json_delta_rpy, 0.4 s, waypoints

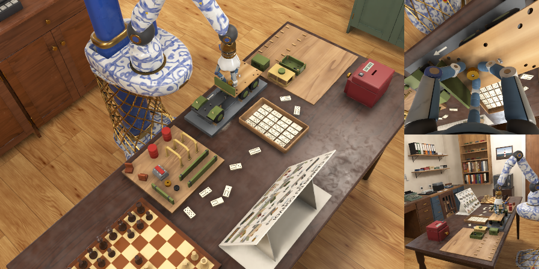R 381 163 110, 1 1 -100, 88 48 1, 32, tips 0 -22 146, 19 11 146, -17 22 147. Base. Camera 1155 -805 1398, -42 42 -80, 76 65 -6

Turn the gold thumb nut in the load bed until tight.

{"arm": {"position": {"x": 22.9, "y": 5.9, "z": -0.2}, "rotation": {"roll": -0.2, "pitch": 0.3, "yaw": -0.3}, "grip": 0.20, "thumb": {"thumb_x": 0.0, "thumb_y": -0.2, "thumb_z": -0.1}, "index": {"index_x": 0.5, "index_y": -0.6, "index_z": 0.1}, "middle": {"middle_x": -2.1, "middle_y": -11.5, "middle_z": -0.4}}, "base": {"forward": -0.3, "left": -0.4, "turn_left": -0.1}}
